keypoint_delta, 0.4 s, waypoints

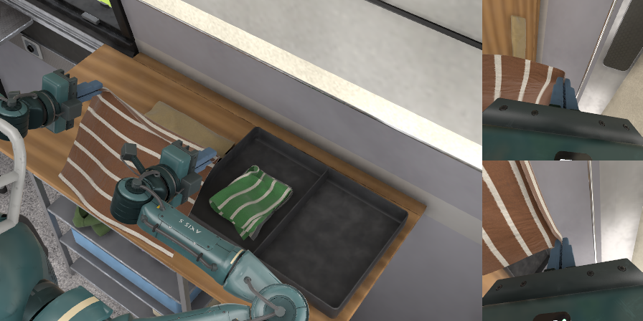R -60 950 784, 57 35 75, 22 -94 27, 2. L -295 947 960, 57 35 75, 21 -94 28, 2. Base. Camera 1290, 0 78 63, 100 0 0

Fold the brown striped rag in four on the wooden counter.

R487476481481548476484560480 L486476482484561480481548476
